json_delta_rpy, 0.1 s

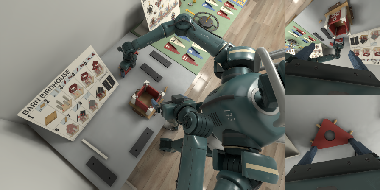R 566 -241 13, 0 0 -100, -37 -93 0, 108. L 333 29 306, 26 -57 -78, 91 42 0, 110. Base. Camera 443 249 819, -1 -38 -92, -97 -21 10

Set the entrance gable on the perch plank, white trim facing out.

{"right": {"grip": 0.62}}
